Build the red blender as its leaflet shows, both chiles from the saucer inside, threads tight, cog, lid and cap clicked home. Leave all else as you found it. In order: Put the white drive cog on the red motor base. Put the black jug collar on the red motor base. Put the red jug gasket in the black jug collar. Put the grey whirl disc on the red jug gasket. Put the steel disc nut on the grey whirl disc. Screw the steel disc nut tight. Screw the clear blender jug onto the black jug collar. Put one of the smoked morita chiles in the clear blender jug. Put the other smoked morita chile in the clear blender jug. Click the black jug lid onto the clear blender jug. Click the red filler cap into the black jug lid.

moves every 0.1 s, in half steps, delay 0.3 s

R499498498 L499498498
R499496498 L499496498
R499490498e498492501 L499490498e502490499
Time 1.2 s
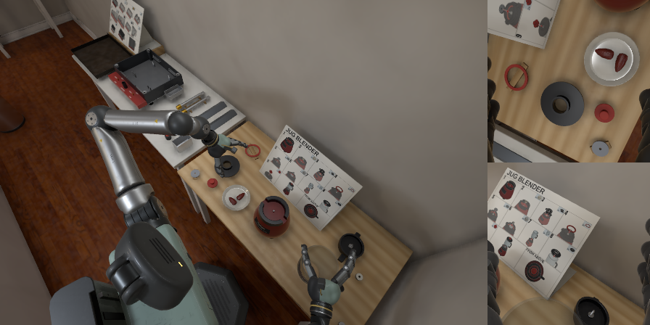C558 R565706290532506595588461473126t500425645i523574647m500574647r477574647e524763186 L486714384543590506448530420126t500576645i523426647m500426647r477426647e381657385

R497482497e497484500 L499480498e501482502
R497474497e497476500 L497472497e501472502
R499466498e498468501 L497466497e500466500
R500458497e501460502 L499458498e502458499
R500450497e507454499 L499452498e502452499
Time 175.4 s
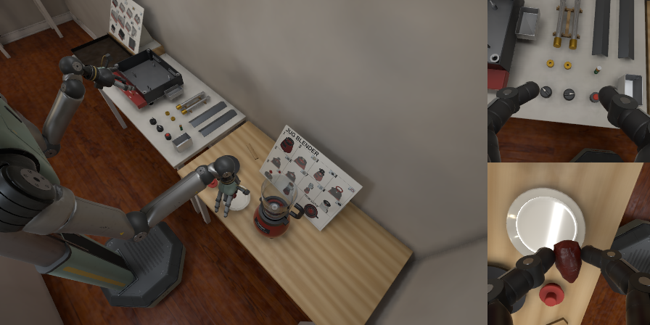C558 R486750362509600499450504414022t500479645i523595635m500518646r477595635e408703310 L366694472547574548572500430053t500537645i523400631m500466646r477402633e295708397

R513422473491470484500e512496477
R518420471490470482500
R519418470489470481500
R526414469487474476500
R532414470486476475500
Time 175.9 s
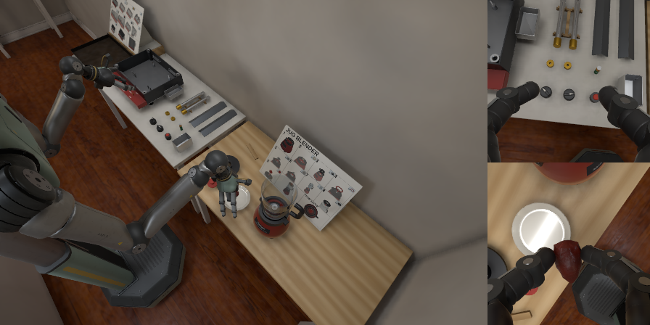C558 R490728353524597498482503402022t500479645i523595635m500518646r477595635e410703301 L366694472547574548572500430053t500537645i523400631m500466646r477402633e295708397

R539412471486478475500
R550414475488480474500
R564420479486482472500
R575430485486486472500
R585456495486490472500
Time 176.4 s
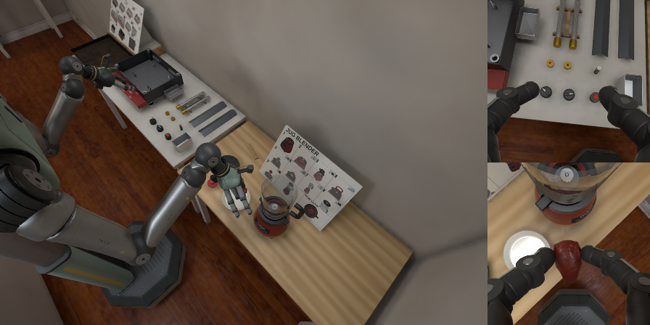C558 R497707346543590495504493400022t500479645i523595635m500518646r477595635e418699292 L366694472547574548572500430053t500537645i523400631m500466646r477402633e295708397

R592484502489490472500
R579516508492492478500
R555542511496494483500
R531550508497496487500
R511546504496498490500
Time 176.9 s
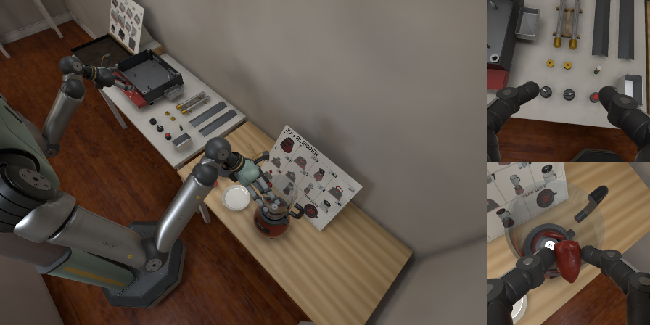C558 R521691343567574492514476404022t500479645i523595635m500518646r477595635e431690285 L366694472547574548572500430053t500537645i523400631m500466646r477402633e295708397

R500526500
hold
hold
hold
hold
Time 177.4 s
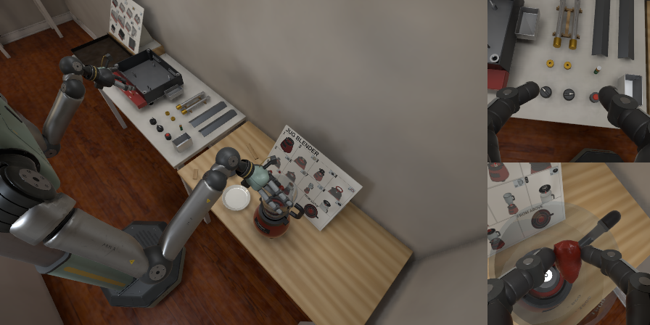C558 R530701344574566490514470406022t500479645i523595635m500518646r477595635e435684278 L366694472547574548572500430053t500537645i523400631m500466646r477402633e295708397

hold
R496498501
hold
hold
hold
R497496500t500501500m500499500
